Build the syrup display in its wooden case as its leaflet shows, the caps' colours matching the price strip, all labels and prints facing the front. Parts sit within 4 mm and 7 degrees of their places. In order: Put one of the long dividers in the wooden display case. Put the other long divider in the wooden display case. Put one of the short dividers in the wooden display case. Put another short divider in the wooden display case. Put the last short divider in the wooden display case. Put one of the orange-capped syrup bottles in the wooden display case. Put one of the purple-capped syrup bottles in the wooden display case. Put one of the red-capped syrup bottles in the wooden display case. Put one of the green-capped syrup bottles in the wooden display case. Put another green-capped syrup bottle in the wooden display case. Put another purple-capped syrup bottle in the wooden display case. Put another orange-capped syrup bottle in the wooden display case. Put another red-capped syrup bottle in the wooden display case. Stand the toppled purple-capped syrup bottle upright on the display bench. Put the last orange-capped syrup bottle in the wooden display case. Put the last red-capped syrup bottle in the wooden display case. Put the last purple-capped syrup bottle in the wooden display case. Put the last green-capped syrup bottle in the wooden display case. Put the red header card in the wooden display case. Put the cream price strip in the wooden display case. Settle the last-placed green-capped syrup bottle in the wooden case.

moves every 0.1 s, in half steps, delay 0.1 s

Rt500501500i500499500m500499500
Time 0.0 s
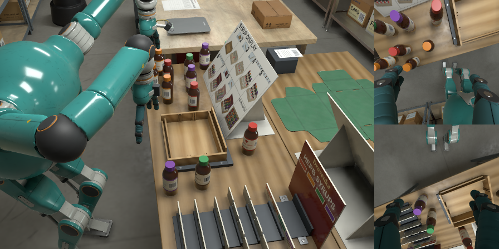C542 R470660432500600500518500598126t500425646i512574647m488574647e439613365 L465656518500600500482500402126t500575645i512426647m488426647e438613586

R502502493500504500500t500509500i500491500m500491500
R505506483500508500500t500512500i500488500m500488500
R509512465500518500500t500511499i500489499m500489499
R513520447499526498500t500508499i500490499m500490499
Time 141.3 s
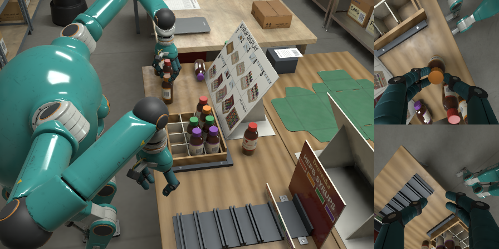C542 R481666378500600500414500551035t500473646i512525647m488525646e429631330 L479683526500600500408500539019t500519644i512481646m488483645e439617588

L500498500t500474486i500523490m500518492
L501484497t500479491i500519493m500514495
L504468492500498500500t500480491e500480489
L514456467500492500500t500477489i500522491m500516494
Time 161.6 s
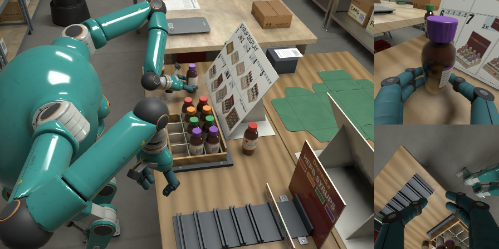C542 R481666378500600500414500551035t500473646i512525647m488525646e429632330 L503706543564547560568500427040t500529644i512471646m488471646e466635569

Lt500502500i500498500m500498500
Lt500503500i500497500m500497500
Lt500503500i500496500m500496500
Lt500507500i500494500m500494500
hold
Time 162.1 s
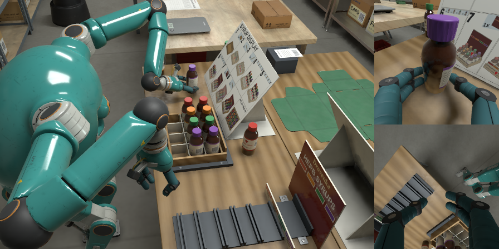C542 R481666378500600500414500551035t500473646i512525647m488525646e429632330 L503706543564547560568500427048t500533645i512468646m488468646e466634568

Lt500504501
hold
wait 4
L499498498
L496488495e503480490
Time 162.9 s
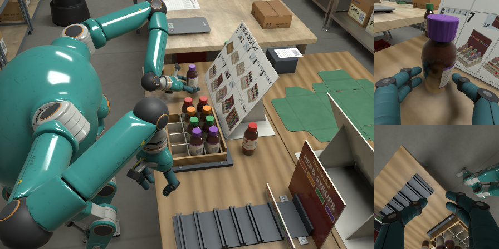C542 R481666378500600500414500551035t500473646i512525647m488525646e429632330 L503706543564547560568500427059t500539646i512463646m488463646e466634568

Re500500500 L491474493e502460482
L487456488e501438472
L484442484e494424470
L482430485e484418474
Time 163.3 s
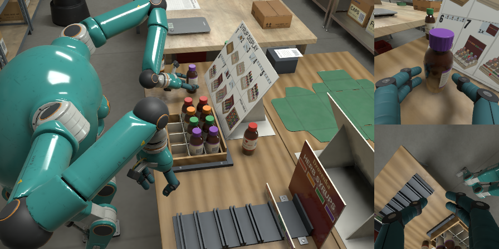C542 R481666378500600500414500551035t500473646i512525647m488525646e429631330 L501700542565547560568500427059t500539646i512463646m488463646e466626565

L483430487e478436487
L488444489e480456498
L491466493
L497482497
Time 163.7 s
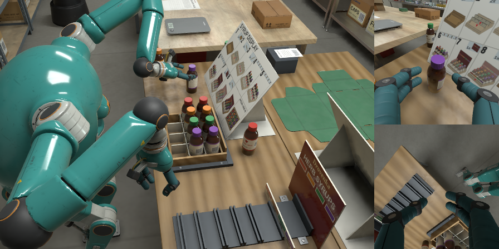C542 R481666378500600500414500551035t500473646i512525647m488525646e429631330 L498686539565547560568499427059t500539646i512463646m488463646e463612562

hold
L500500500
hold
L500500500t500496500i500504500m500504500
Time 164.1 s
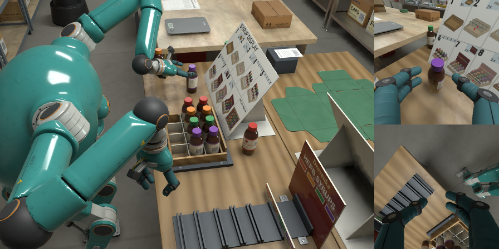C542 R481666378500600500414500551035t500473646i512525647m488525646e429631330 L497684538564547560569500427059t500539646i512463646m488463646e462611562

L499494503499502504500t500492500i500507500m500507500
L498484507498504511500t500491498i500507499m500507499
L496472512497506520500t500497500i500502500m500502500
L493464517495510527500t500496500i500504500m500505500
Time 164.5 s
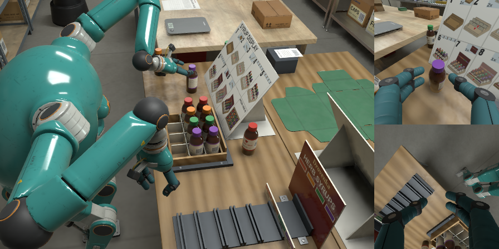C542 R481666378500600500414500551035t500473646i512525647m488525646e429631330 L497682539563551559567503426045t500531645i512469646m488469646e459609564

L491462522492512531500i500504501
L489464529490512531500
L489472534490512531500t500487497i500509498m500509498
L486482539490514531500t500499500i500501500m500500501e423520565
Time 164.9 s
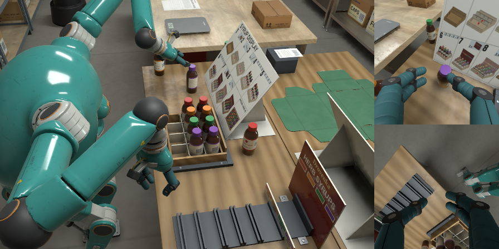C542 R481666378500600500414500551035t500473646i512525647m488525646e429631330 L494674545552570549558513419034t500525645i512474646m488475646e439604581

L484492544490516531500m500499501e428530560
L484498546490516531500e434536553
L484500544487516530500e440536545
L484502544487516530500e445532536
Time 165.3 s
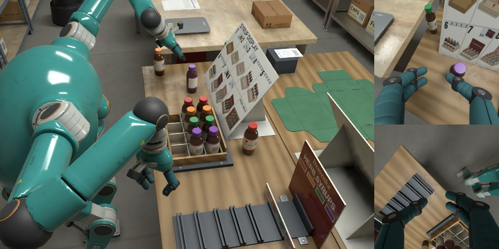C542 R481666378500600500414500551035t500473646i512525647m488525646e429632330 L490674555539585536544517412036t500527645i512474647m488474647e424612593

L484500544489518527500
L484502544487518528500
L484502546486518526500
L484504546484518527500
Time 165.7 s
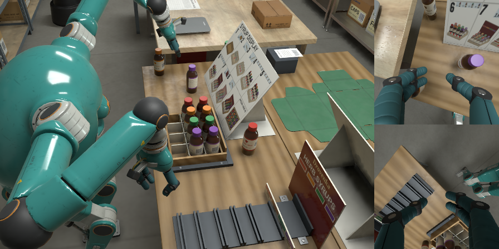C542 R481666378500600500414500551035t500473646i512525647m488525646e429631330 L487674563526593524531516406036t500527645i512474647m488474647e416616597

L484504544483520525500
L486504543483520525500
L486502543483518523500
L487502541484518521500
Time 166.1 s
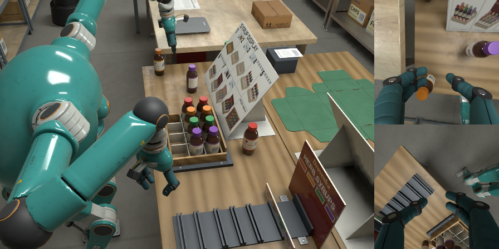C542 R481666378500600500414500551035t500473646i512525647m488525646e429631330 L482675573508599507513506401036t500527645i512474647m488474647e410620599

L488502532488514515500
L492502520493510509500
L497502510496504506500
hold
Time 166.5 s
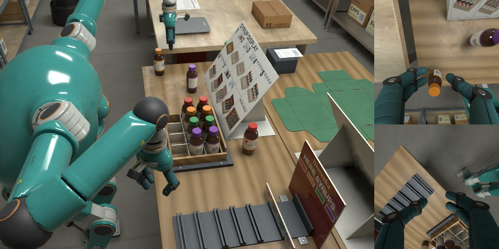C542 R481666378500600500414500551035t500473646i512525647m488525646e429631330 L480676578501600500505500400036t500527645i512474647m488474647e409621600

hold
hold
L481502500
L461506499
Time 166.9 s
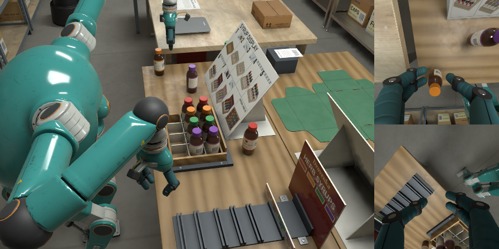C542 R481666378500600500414500551035t500473646i512525647m488525646e429631330 L480676578500600500505500400036t500527645i512474647m488474647e409621600

L441514500
L432522501
L451526500
L478524499t500496500i500504500m500505500
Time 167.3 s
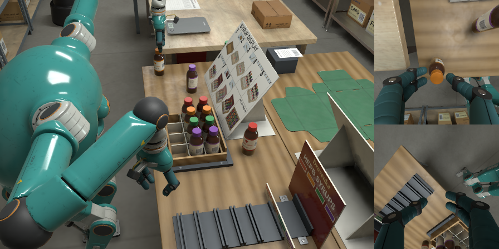C542 R481666378500600500414500551035t500473646i512525647m488525646e429631330 L467680578501600500506500400036t500527645i512474647m488474647e396626602

L496520499t500489500i500512500m500512500
L500516500t500494500i500506500m500505500
Lt500493498i500506498m500506498
Lt500483492i500512494m500512494
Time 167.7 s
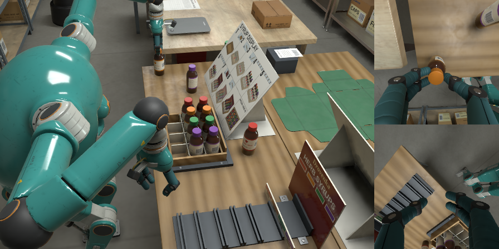C542 R481666378500600500414500551035t500473646i512525647m488525646e429631330 L466683577500600500506500400022t500520645i512481647m488481647e396626602

Lt500472485i500521490m500521490
Lt500472484i500522490m500522490
R503500501t500499500i500501500m500501500 L502496499t500470484i500524490m500524490
R511502513500504500500 L501484497
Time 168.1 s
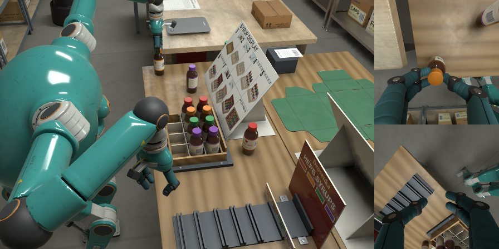C542 R482666378500600500414500551035t500473646i512525647m488526646e429631330 L466684577500600500506500400018t500517643i512482645m488483645e396626602

R526504531500508500500i500501500 L502470489502502499500t500471485
R547506554500514500500 L507466461500508500500
R564510573500520500500 L514466431500512500500
R572512583500524500500 L519468410501514502500
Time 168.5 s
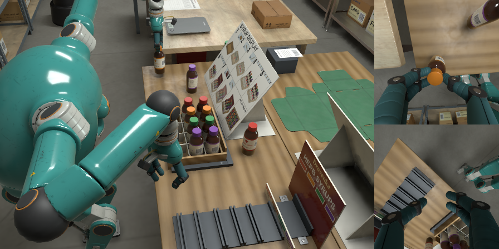C542 R489667386500600500419500558037t500472646i512526647m488526646e437627332 L467678572500600500502500400018t500517643i512482646m488483646e398625602

R572512585502524499500 L520470402501518502500e568458482
R573512587502524499500 L521470397500518500500
R573510587502524499500 L520468400499518498500
R573510587501524497500e583472572 L520470400498518501500
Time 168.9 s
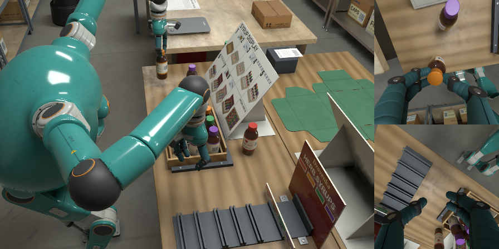C542 R505670405499600500430500572037t500472646i512526647m488526646e459620343 L472671551500600501489501401018t500517643i512482646m488483646e412617598

R573510587501524497500 L521470399498516501500
R572510585499524498500 L521468397498516501500
R572512585500524500500 L521468397498518501500
R573510587502524499500 L520470400498518501500
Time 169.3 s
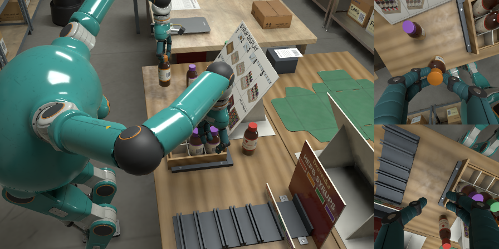C542 R520672423499600499444500583037t500472646i512526647m488526646e477615360 L477665529500600501476500403018t500517643i512482646m488483646e429607588

R575510586501524497500e556500593 L520470400500518500500
R572510585501524497500e550500599 L520470400499518498500
R569508580501522497500e542508595 L521470399497518499500
R553508560501518497500e529508575 L521470399498516501500
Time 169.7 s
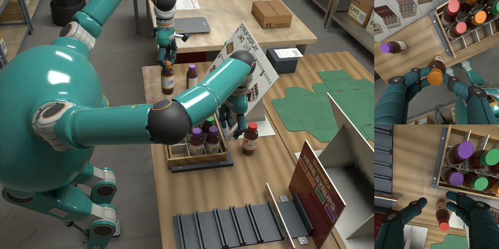C542 R536675442499600500460500592037t500472646i512526647m488526646e489615381 L482658507500600501464501407018t500517643i512482646m488483646e444600573

R535504539499512498500 L521468399500516500500e559492415
R517500517 L519472398500518500500e555500417
L520482400498518501500e545496412
L520500406497518499500e536498415
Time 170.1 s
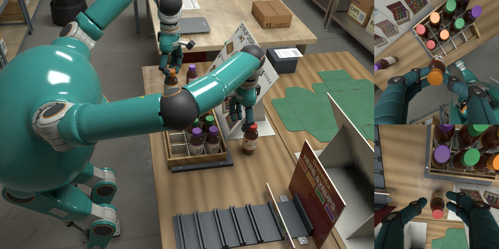C542 R543676450500600499467500594037t500472646i512526647m488526646e494617393 L487652485499600501452500412018t500517643i512482646m488483646e457597555

R499500498502500499500 L516520418499516498500
L510548450500514500500
L505568479497512499500
L503564497
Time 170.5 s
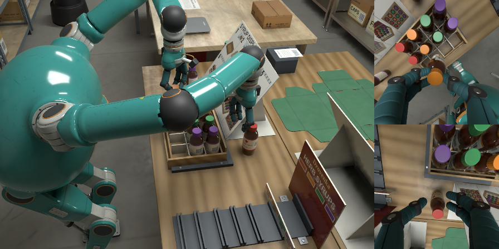C542 R543676449500600500467500594037t500472646i512526647m488526646e494617393 L490661470500600500441500419018t500517643i512482646m488483646e465601540

L501544502
L500522500500500500500
hold
hold
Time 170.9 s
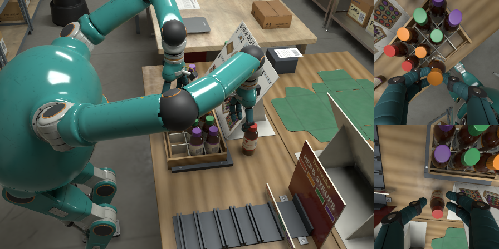C542 R543676449500600500467500594037t500472646i512526647m488526646e494617393 L490668470500600500440500420018t500517643i512482646m488483646e467604540

hold
R515502505 L499500498505502496500
R533508509 L501502496511502494500
R550516516 L501506497
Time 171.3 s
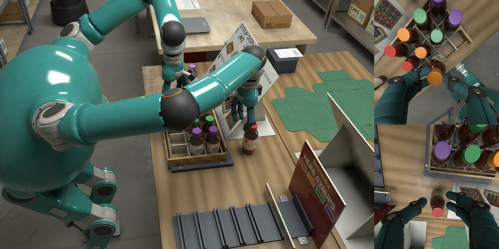C542 R545676450500600500467500594037t500472646i512526647m488526646e494617394 L490668470502600502440503420018t500517643i512482646m488483646e467604540

R557522518 L500512500e499496492
R539526514 L499520503
R517524507t500505500i500496500m500496500 L500526500
R504518501t500512500i500488500m500489500 L499538498
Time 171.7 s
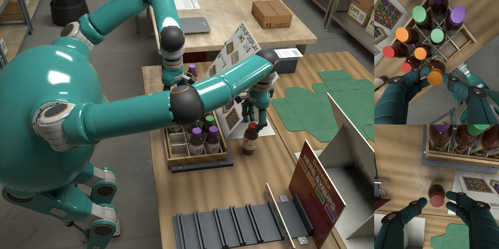C542 R554681453499600500467500594036t500473646i512526647m488526646e497623404 L490671470502600505440505420018t500517643i512482646m488483646e467603537

R502512499m500489500 L499546498t500473486i500525489m500525489
R500506500t500509497i500493498m500494498 L500540500
Rt500519491i500487494m500487495 L500526500
Rt500529483i500478489m500479490 L500512500
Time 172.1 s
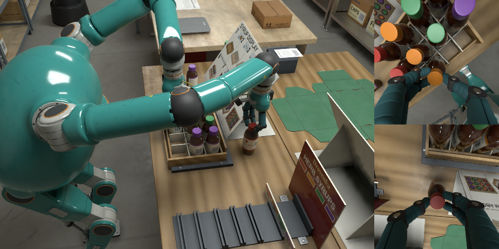C542 R554683453500600500467500594021t500481646i512519647m488519646e498624404 L490680469502600505440505420018t500517644i512482646m488483646e469607537

Rt500531482i500476489m500477489
Rt500531483i500474489m500475490
hold
Rm500476490 L500500500t500479490i500519492m500519492
Lt500492497i500507498m500507498
R500498500t500525487i500478491m500480492 L500502500t500501500i500499500m500499500
R500484500t500521490i500481493m500483494 Lt500502500i500498500m500498500
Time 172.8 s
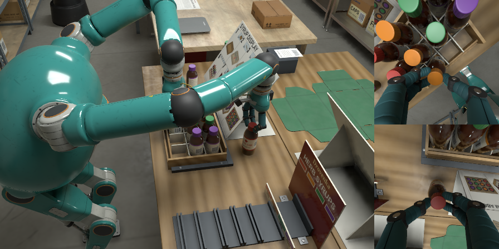C542 R554683453500600500467500594018t500483644i512518646m488518646e498624404 L490681469502600505440505420019t500518644i512481646m488482646e470608537

R500468500 L500498500t500502500i500497500m500497500
R496458501t500523489i500480492m500481492 L500484500t500503500i500497500m500497500
R491456503500502500500t500521490i500481492m500482493 L501468502i500497500m500497500
R476446511500508500500t500524488i500478491m500480492e487464498 L501458510m500497500
